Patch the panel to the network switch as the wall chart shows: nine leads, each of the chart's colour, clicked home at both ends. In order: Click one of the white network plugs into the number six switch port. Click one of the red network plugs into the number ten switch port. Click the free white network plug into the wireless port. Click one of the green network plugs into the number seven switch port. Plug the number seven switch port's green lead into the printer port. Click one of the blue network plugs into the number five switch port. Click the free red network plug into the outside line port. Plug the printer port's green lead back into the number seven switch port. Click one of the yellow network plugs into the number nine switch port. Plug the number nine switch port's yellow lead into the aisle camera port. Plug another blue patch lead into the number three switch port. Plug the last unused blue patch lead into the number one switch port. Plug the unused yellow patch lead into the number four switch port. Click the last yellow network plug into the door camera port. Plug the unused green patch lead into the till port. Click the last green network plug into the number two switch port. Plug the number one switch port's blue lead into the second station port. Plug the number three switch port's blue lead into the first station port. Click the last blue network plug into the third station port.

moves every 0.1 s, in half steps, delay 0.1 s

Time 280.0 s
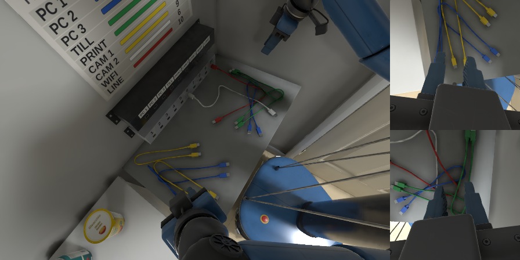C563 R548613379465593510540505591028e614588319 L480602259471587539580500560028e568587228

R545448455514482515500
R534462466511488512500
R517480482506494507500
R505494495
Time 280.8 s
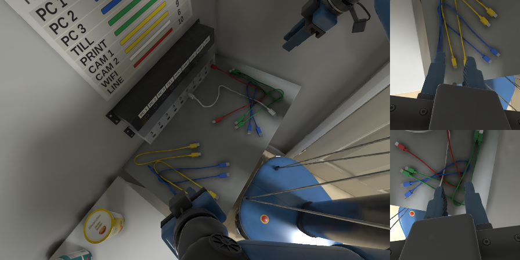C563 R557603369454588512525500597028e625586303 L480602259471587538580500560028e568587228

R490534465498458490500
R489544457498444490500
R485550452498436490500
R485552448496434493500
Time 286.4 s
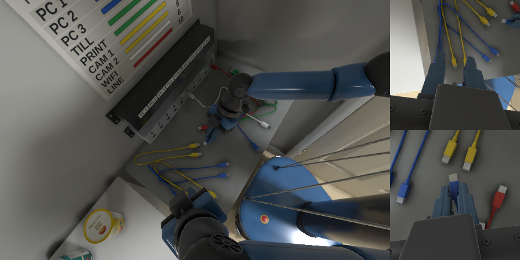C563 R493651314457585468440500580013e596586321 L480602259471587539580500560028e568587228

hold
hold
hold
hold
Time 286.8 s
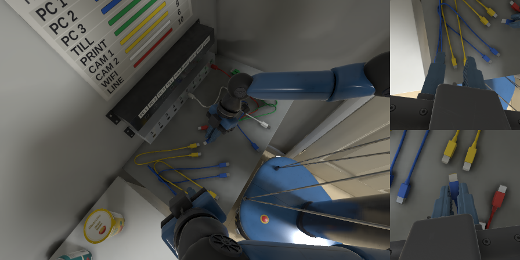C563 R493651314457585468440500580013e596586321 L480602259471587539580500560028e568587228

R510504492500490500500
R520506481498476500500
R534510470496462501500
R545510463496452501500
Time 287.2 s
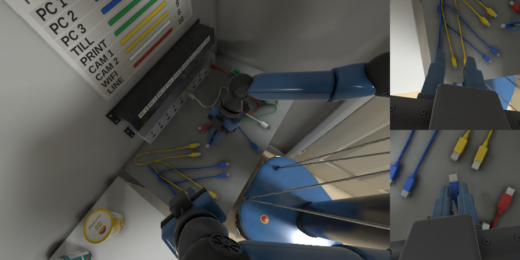C563 R496652311461584463431500572013e596586321 L480602259471587539580500560028e568587228

R557510461494446501500
R563510462493442504500
R568512467491442504500
R568512475490444502500
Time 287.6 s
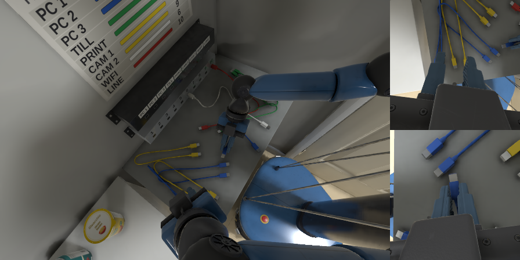C563 R509655303478581446407500538013e598586321 L480602259471587539580500560028e568587228

R557516488492456502500
R540518497492468502500
R529518502494480501500
R519516504496488501500
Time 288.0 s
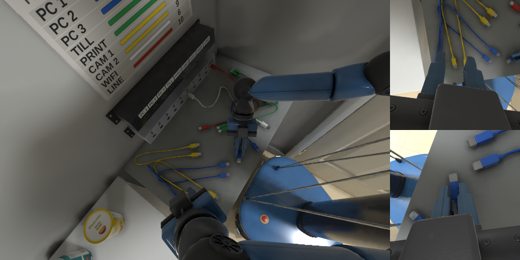C563 R521659301495577437400500507013e597586322 L480602259471587539580500560028e568587228

R511510504498494500500
hold
hold
hold
hold
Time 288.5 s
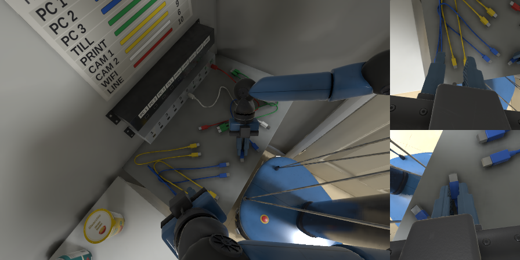C563 R522660301497577436400500504013e597586322 L480602259471587539580500560028e568587228

R500500500500500500515
hold
hold
hold
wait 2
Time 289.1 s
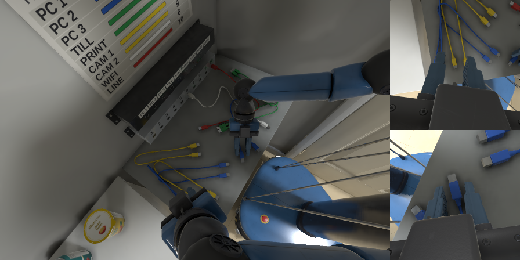C563 R522660301497577436400500504028e597586322 L480602259471587539580500560028e568587228

hold
R507490503502502498500
R518474506503508497500
R529456522505522497500
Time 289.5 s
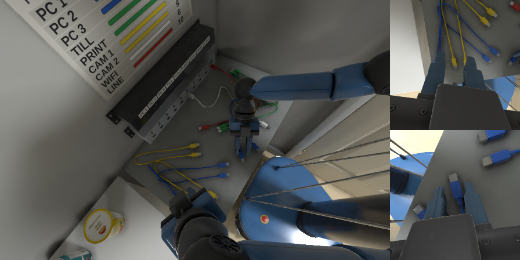C563 R523658302497577436400501506028e597586322 L480602259471587539580500560028e568587228

R538442545509538494500
R545432564510550492500
R546428578510556492500
R543428585510560492500
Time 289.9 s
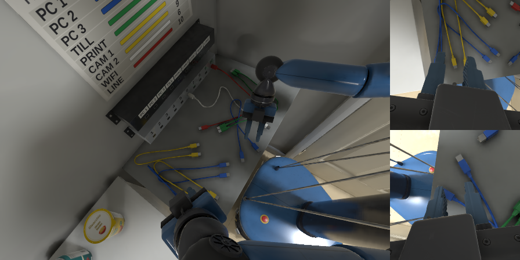C563 R532645313482582445407504536028e614588318 L480602259471587539580500560028e568587228

R542430587510564490500
R540432588508566490500
R540434589508566492500
R540434589507566494500
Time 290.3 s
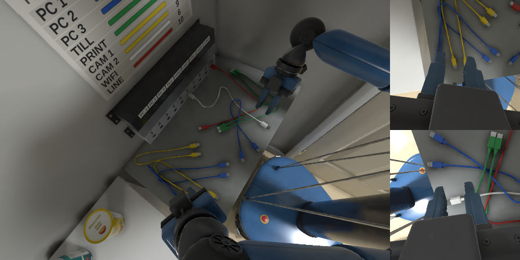C563 R541630332465587464434505575028e627587311 L480602259471587539580500560028e568587228

R540434589505568497500
R538438590506568499500
R538438590506568499500
R537440586504564499500
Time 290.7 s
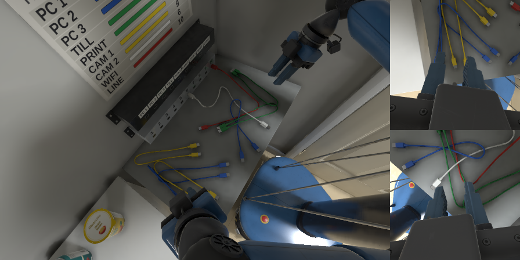C563 R549616352455588489480502598028e629586304 L480602259471587539580500560028e568587228

R534444581502562502500
R530454569503554503500
R524464554502540502500
R513478532502524502500
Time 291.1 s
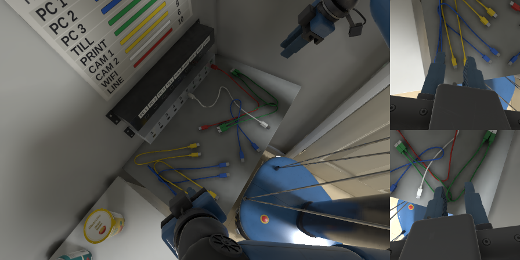C563 R556604367453588510522501598028e626586303 L480602259471587539580500560028e568587228

R505492513
R501498504500502500500
hold
R500500500
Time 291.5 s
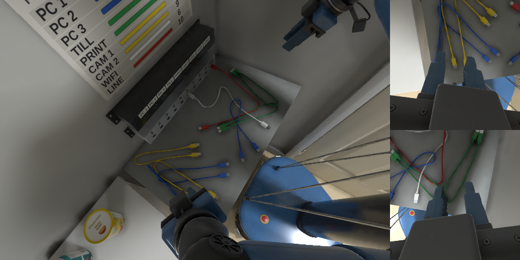C563 R557602370454588514529500596028e625586303 L480602259471587539580500560028e568587228

L508504508498508500500
L519510520496520499500
L534520534491534498500
L547528547487546499500
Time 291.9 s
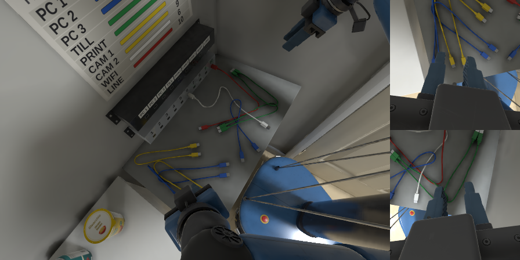C563 R557603370454588514529500596028e625586303 L483604262475589539585501552028e569587227

L555532555485556499500
L558534559487560497500
L560534560487562497500
L559534563487564499500
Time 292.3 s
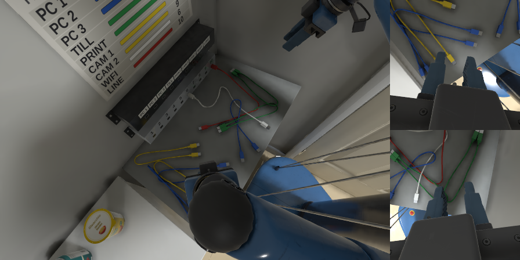C563 R557603370454588514529500596028e625586303 L497612276495593535600503506028e567587223

L558536561489566498500
L558536559489566498500
L558534559491566496500
L558534559491564496500
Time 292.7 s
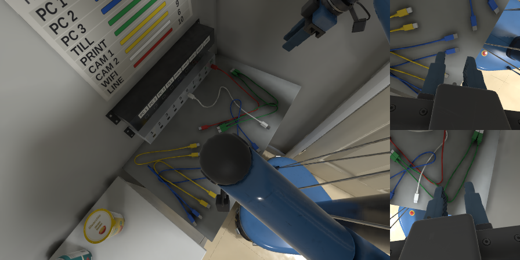C563 R557603370454588514529500596028e625586303 L509620289512596525590500457028e560588224

L556534559491564498500
L556534557491564496500
L554536558493566495500
L552536558493566495500
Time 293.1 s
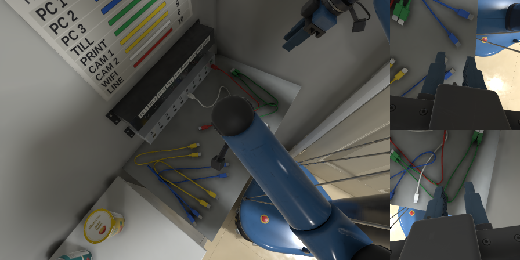C563 R557603370454588514529500596028e625586303 L520627300521597511564495423028e554588229

L552534558492564493500
L552534558494564493500
L550536559494564493500
L548538561492564492500
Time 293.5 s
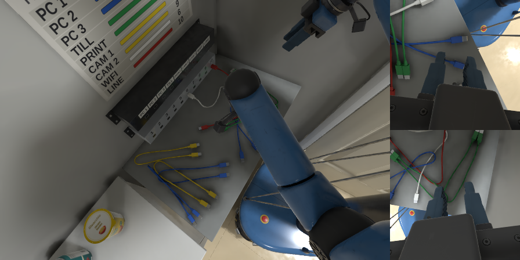C563 R557603370454588514529500596028e625586303 L532636313527596494519488403028e548587242

L546538562492564492500
L544540560494564491500
L538540559494558491500
L528538555494552491500
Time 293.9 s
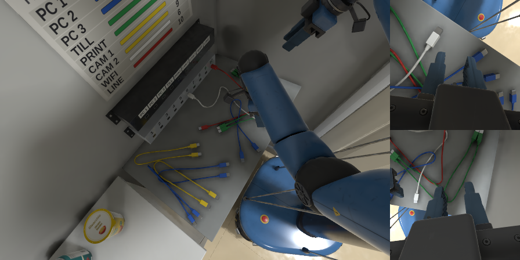C563 R557603370454588514529500596028e625586303 L541645326525593474470482406028e545582262

L518532543494540493500
L506526525497522497500
L499516513500510500500
hold
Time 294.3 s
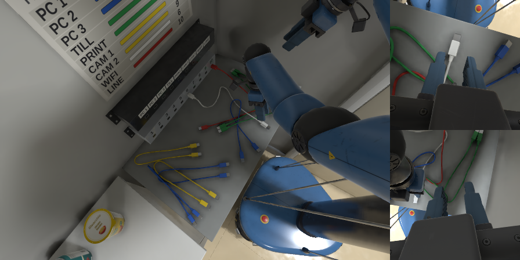C563 R557603371454588514529500596028e625586303 L544651335522591464447480418028e545572280

hold
hold
L502502500500500498500
L505510497499506496500
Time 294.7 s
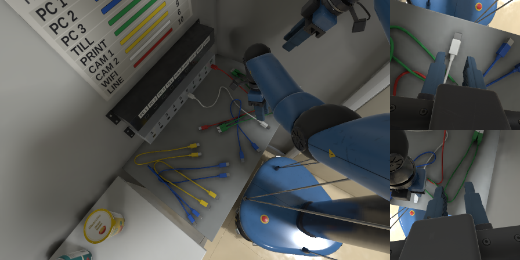C563 R557603370454588514529500596028e625586303 L544652335521591464446481418028e545571282

L507520492499510496500
L510530488497512495500
L509536486497514495500
L506532489497510497500
